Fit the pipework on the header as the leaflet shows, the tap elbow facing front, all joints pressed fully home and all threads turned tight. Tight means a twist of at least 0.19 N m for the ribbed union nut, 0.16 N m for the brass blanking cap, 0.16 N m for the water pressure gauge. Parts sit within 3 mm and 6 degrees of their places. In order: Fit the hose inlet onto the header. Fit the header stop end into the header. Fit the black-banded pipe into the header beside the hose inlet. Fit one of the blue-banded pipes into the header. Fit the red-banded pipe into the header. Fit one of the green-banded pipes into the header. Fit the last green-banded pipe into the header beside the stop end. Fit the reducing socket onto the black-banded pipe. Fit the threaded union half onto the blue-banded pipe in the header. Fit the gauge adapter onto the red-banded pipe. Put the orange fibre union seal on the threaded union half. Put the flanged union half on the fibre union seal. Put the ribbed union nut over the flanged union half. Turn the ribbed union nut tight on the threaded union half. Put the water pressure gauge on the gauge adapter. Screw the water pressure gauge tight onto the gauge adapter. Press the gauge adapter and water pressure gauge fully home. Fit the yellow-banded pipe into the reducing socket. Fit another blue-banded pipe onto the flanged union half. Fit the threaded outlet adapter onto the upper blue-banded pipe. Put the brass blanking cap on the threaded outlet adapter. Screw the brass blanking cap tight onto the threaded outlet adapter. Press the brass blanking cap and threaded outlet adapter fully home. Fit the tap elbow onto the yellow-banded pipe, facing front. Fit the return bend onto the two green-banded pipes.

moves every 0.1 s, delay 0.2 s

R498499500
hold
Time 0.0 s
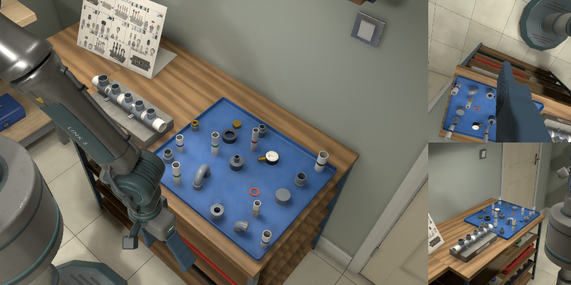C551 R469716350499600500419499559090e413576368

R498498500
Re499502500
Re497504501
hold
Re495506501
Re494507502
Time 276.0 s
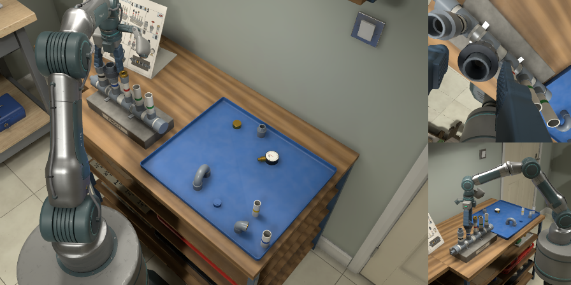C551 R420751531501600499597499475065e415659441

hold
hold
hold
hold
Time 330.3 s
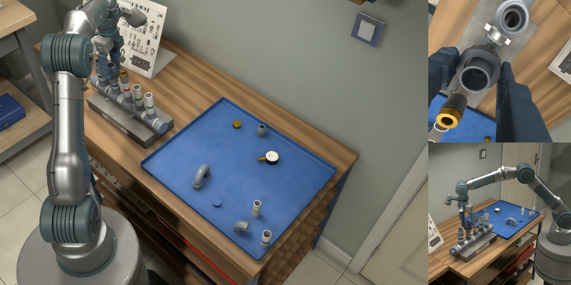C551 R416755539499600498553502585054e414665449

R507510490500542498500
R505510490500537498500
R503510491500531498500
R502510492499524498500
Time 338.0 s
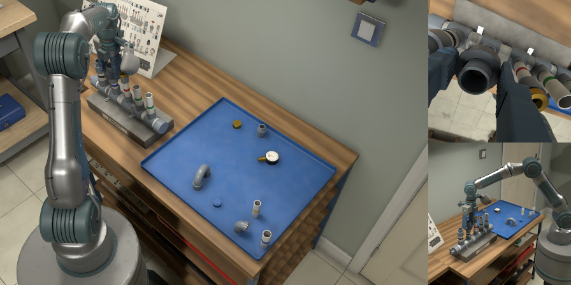C551 R418756528500600501572501431054e414657439

R490506493498545501500
R489506495499545501500
R489506497499545501500
R489506498498545501500
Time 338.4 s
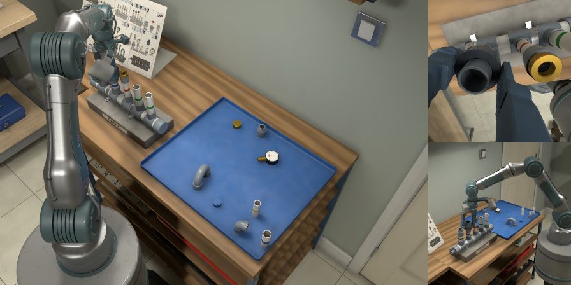C551 R414756527501600501519501402054e413656438

R489506500498545501500
R489506502499545501500
R490507503499545502500
R491507505499544502500
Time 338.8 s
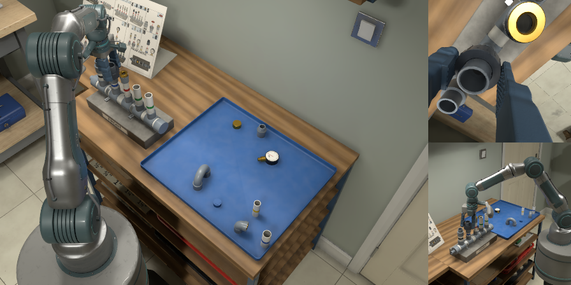C551 R410756527502600500458501409054e411657439

R492507506500544502500
R494507507500545501500
R495507508500545502500
R496507509500545502500
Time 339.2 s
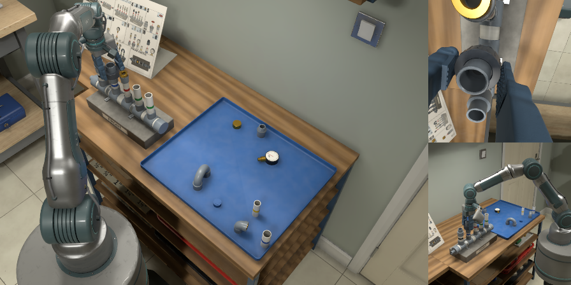C551 R407756530502600500413502451054e410659441

R498507509500545502500
R500507509500545502500
R502507509501545502500
R503507508501545501500
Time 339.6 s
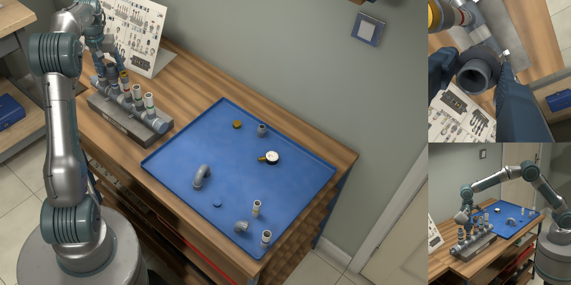C551 R406756534502600499401502511054e409662445

R505507508501545501500
R506507507501545501500
R508507506501545501500
R509507504501545501500
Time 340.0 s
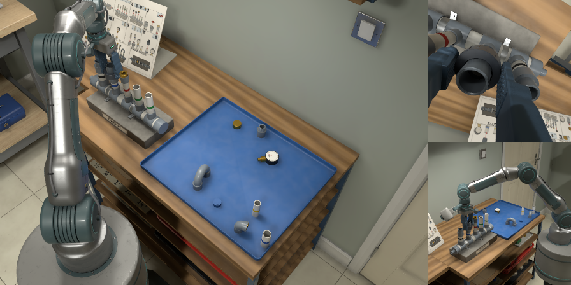C551 R408756538501600498426502567054e410665448

R510507503502545501500
R510507501502545500500
R511507500501545500500
R511507498501545500500
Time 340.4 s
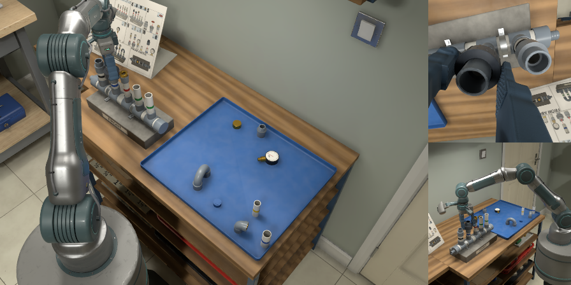C551 R412756540500600499479502598054e412666449

R511507496501545500500
R510507494501545499500
R509507493501545499500
R509507491500545499500
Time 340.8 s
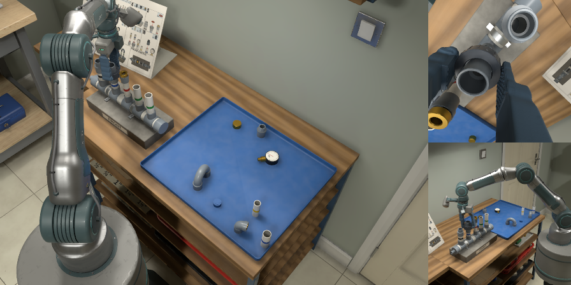C551 R416756540499600499540501592054e414665449

R507507490500544499500
R506507489500542499500
R504507490500537499500
R503507490499531499500
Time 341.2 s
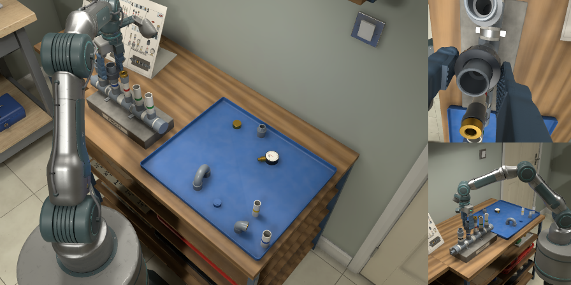C551 R419756537499600500585501553054e415663446

R501507492499523499500
R501507493499517499500
R500507495499509499500
hold
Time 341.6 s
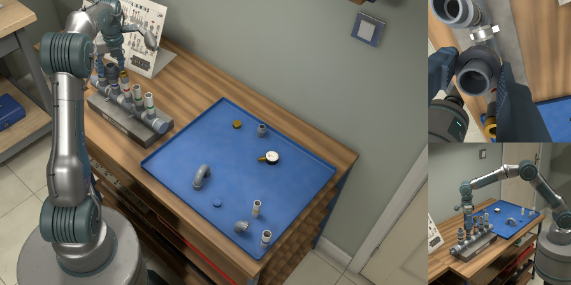C551 R420756535499600500598501521054e415661445

hold
R500504498499500499510
R500501498499500499509
hold
R500498498500500499509
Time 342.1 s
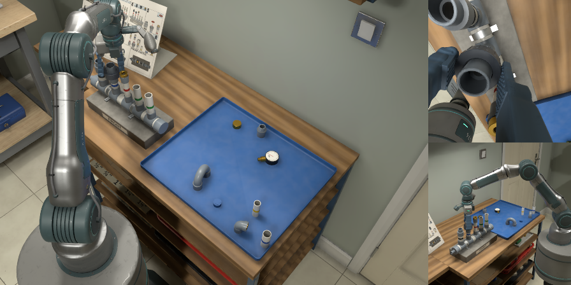C551 R420756535499600500598501518054e415662445

R501482498
R503466499
R503459499
R501466499500499501500
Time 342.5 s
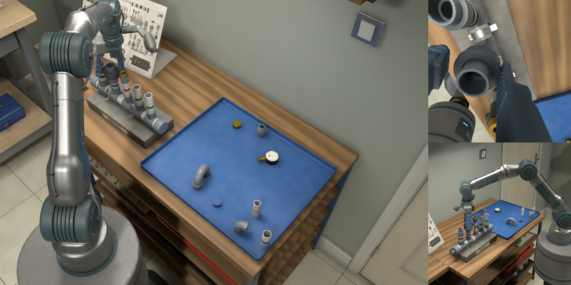C551 R420753535501600500598499518065e415660443

R499480501500492501500
R499492503500483500500
R498499506500472499500
R495499508500462500500
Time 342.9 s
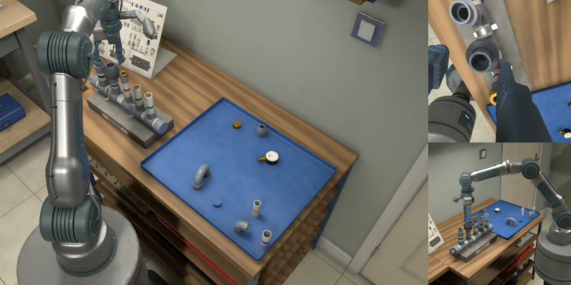C551 R420742535500600500597500525065e416659442

R492499509500452500500
R490498509500444500500
R487499507501439500500
R485499505501438500500
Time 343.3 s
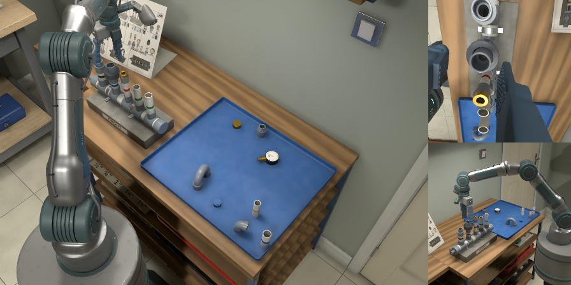C551 R418742539500600499568501573065e414663446

R484498501501438500500
R484499498500439500500
R485499494500439501500
R486499491500440501500
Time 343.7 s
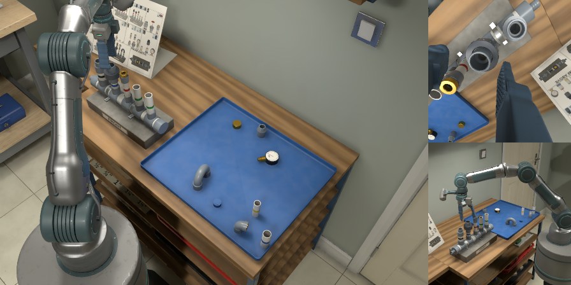C551 R412742541501600499489501599065e412664447

R489498490501446501500
R491498490501454500500
R494498491500466500500
R496501493500476500500
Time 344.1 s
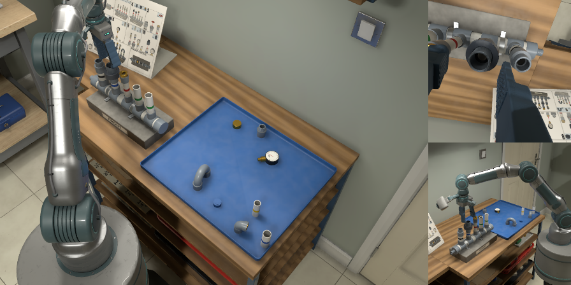C551 R407742538501600499421501562065e410661444

R499510495500487501500
R500522497
R501528498
R500527499500500500497
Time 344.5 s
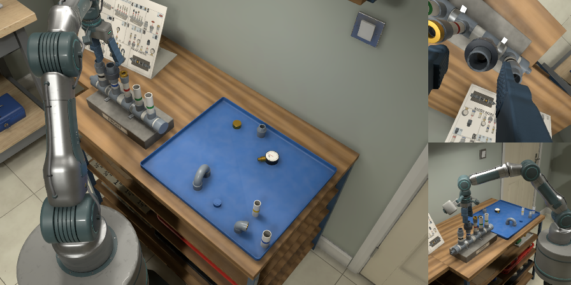C551 R406745536500600499406501535065e409661444

R501519498
R501512498
R501505498
hold
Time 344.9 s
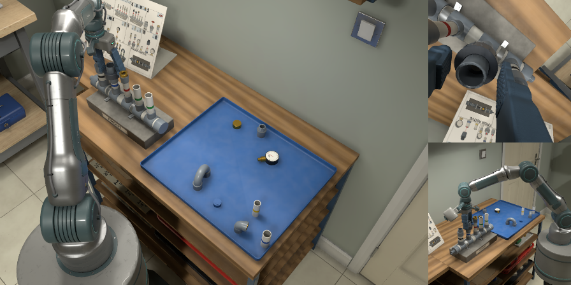C551 R406755536500600499406501535062e409662445

hold
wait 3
R501498498500500499497
R503499498500500499492
R502499498
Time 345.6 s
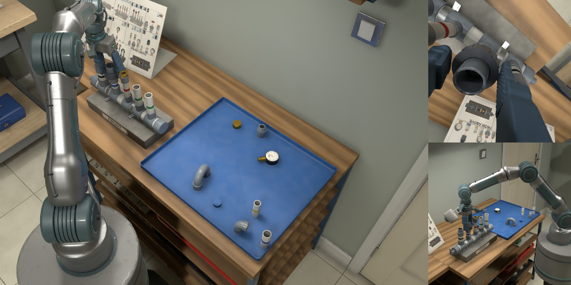C551 R406756536500600499406500535062e409662446

hold
hold
R500498498500501500500
R501498500500506500500
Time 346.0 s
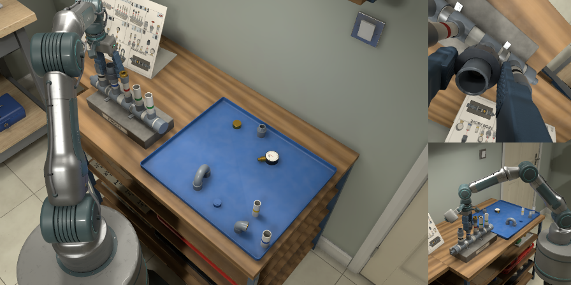C551 R407756536501600499406501535055e410662446

R502498501500511500500
R503498503500518500500
R503498504500523500500
R504498504500527500500
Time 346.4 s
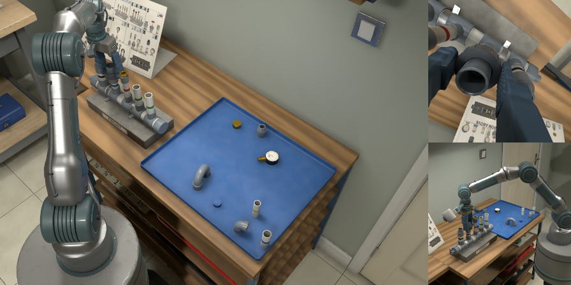C551 R407756537501600499412501548055e410663446

R505498503501527500500
R505498503501527499500
R505499502500526499500
R506499502500526500500
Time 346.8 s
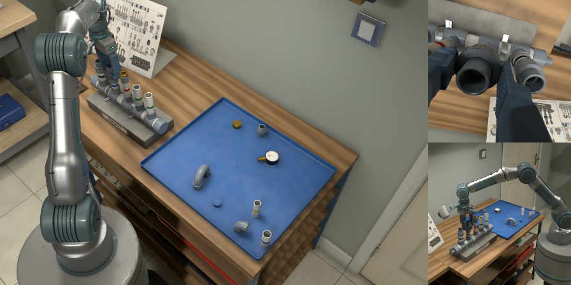C551 R409756539501600499436501577055e411664448

R506499501500527500500
R506498501501527500500
R506499500500527499500
R506499500500526499500
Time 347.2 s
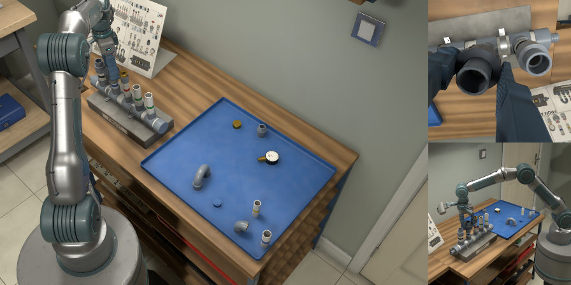C551 R411756540500600499469501595055e412665449

R507499499500526499500
R507498498501527500500
R506499497500527500500
R505499497500522500500
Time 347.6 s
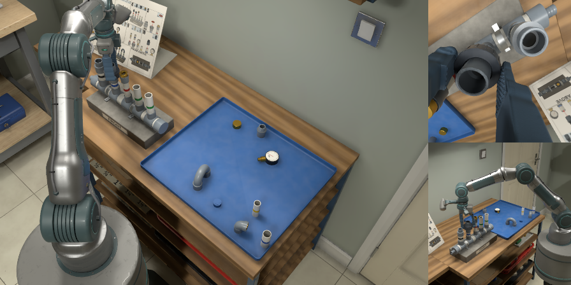C551 R413756540501600499500501600056e412666449

R504499497500516499500
R503499497500509499500
R501499498
hold
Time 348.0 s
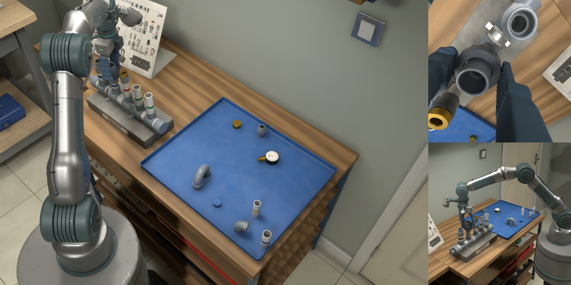C551 R415756540501600499528500596055e413665449

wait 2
R499499498500500501495
R499500498
hold
R500501498
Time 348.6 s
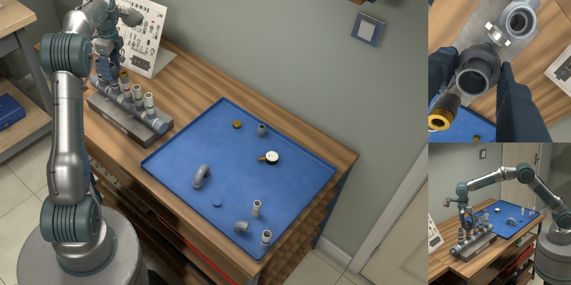C551 R415756540500600499529501596055e413665449

R500502498500501500500
R501503497500505500500
R502503497500511500500
R504504496500516500500
R505504495500519499500
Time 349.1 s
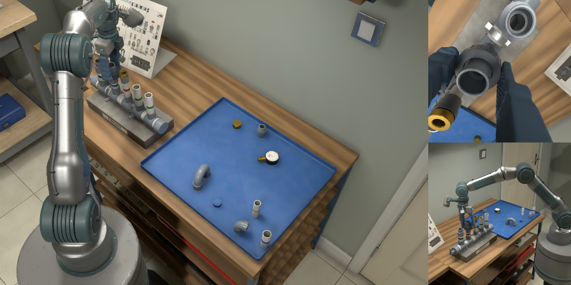C551 R415756540500600499533501595055e414665449

R505503495499520499500
R505504495499520499500
R504504494500520499500
R504504494500519499500
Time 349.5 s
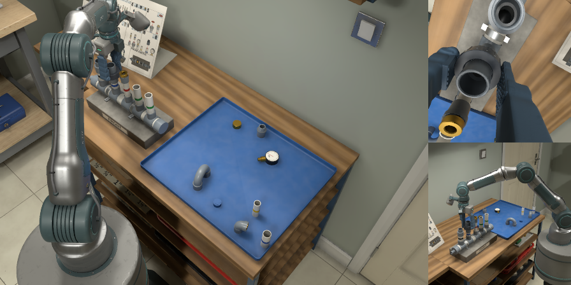C551 R417757539500600499555501583054e414665448

R502504495499513500500
R501503496499507500500
hold
hold
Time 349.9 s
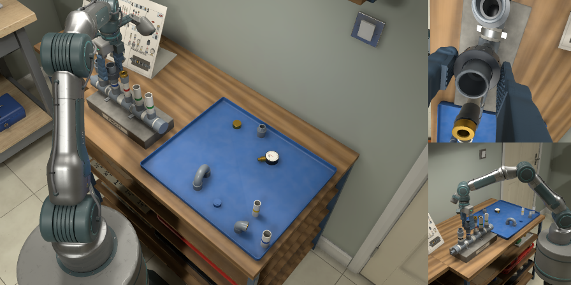C551 R418757538500600499570501572055e415664448

R501505497500502499500
R501506496500503499500
R502507496499508500500
R502508495499513500500
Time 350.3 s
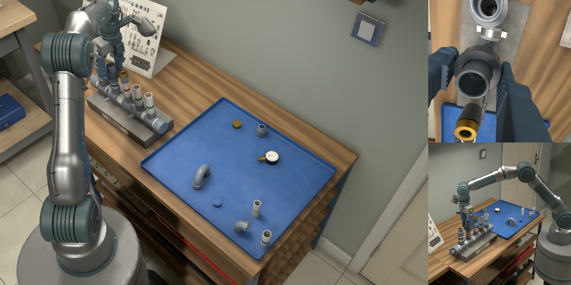C551 R418757538500600500572500570055e415664447

R502508493500517499500
R502508493500519499500
R502508492499521499500
R502508492499519499500
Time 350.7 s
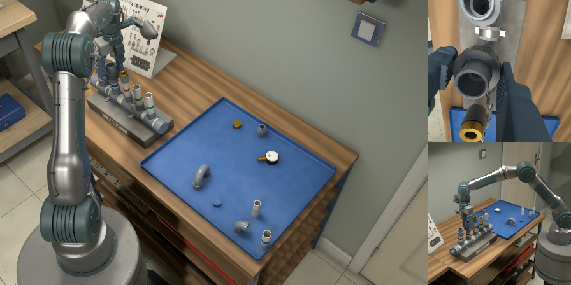C551 R419757537500600500581500558056e415663447

R502508494499512499500
R501508495
hold
R500508497499500499500
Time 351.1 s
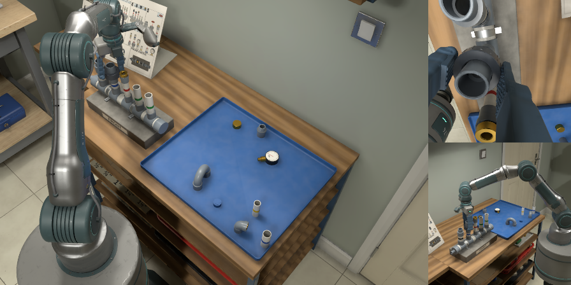C551 R419757536499600500592501539055e415663446

hold
hold
hold
hold
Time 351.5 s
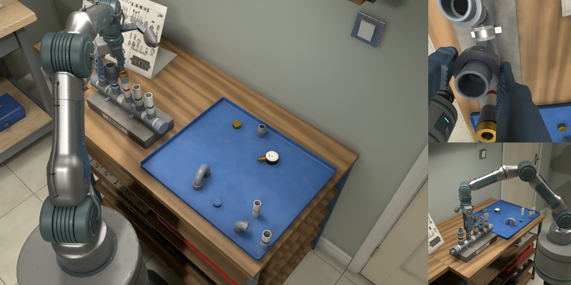C551 R419757536499600500592501539055e415663446

R501508498
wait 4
R500508498
hold
hold
hold
R501507497500502499500
R501506497500505499500
R502506496499507499500
R502506496499508499500
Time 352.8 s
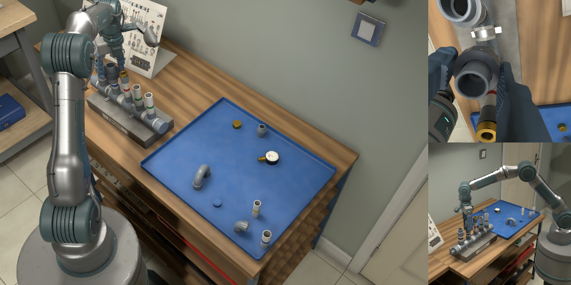C551 R419757536499600499592501538055e415663446

R502506496500509499500
R502507496500508499500
R501507496500506499500
hold
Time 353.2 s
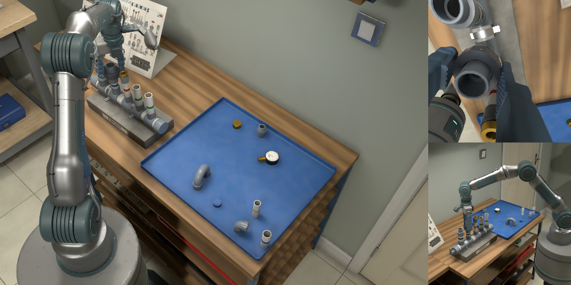C551 R420757535499600500596501527055e416662446

hold
R501508498499500499500
hold
hold
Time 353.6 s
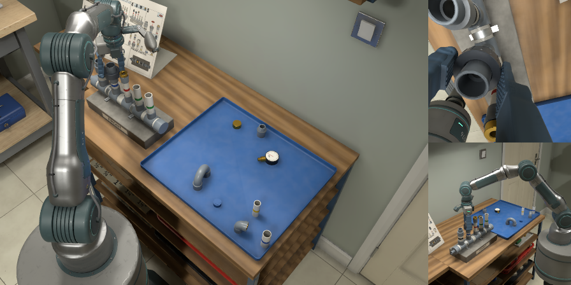C551 R420757535499600500597501523055e416662446

hold
R501508497
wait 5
R501505497
R501503497
R501501497
R501499498
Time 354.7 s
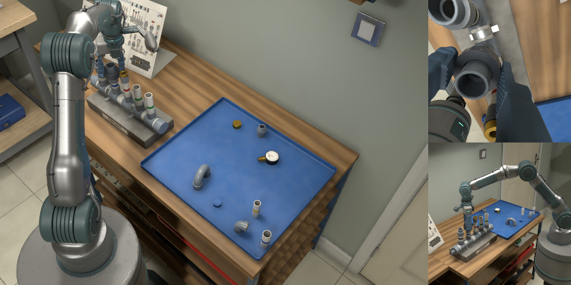C551 R420757535499600499597501523055e416662446

hold
R500500498
R500501498
R500503498
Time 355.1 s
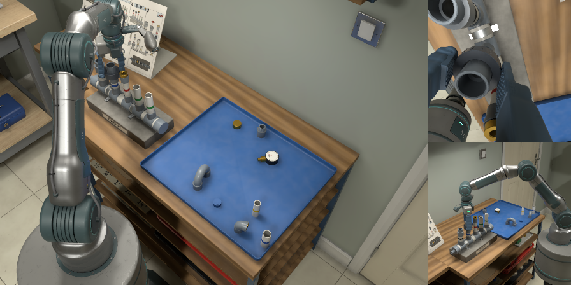C551 R420757535500600499597500523055e416662445

R500504498
R500506498
hold
R500507498
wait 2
